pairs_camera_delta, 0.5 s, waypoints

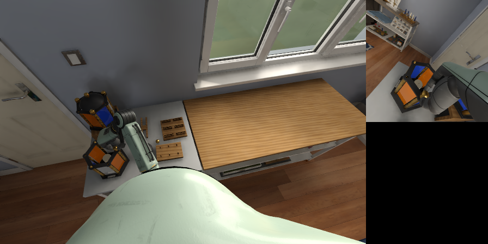R -363 136 791, 0 58 82, -100 3 -3, 10, tips 19 36 148, 21 75 150, 8 54 76, -13 51 68. Base. Camera 1667, 0 -57 -82

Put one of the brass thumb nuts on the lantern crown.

position x=+0 y=+5 z=+7 grip=-10 thumb thumb_x=+2 thumb_y=+5 thumb_z=-1 index index_x=+1 index_y=-6 index_z=-2 middle middle_x=+0 middle_y=+0 middle_z=+0 ring ring_x=+0 ring_y=+0 ring_z=+0
